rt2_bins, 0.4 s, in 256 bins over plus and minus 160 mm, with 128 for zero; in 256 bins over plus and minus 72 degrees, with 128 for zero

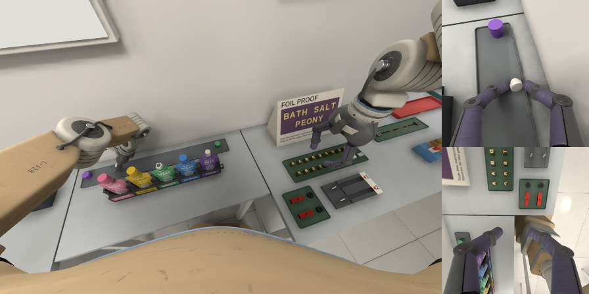R 308 -278 300, 0 0 -100, -96 -26 0, 41, tips 0 -29 146, 0 28 147. L 420 490 19, -8 63 -77, 99 13 0, 22, tips 0 21 146, 0 -17 146. Base. Head 0 55. Camera 90 0 645, 57 0 -82, 0 -100 0

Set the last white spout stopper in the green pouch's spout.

0 128 128 128 128 128 128 173 128 128 128 128 128 128 128 128 128 128 128 128 209 128 128 128 128 126 129 128 128 128 128 128
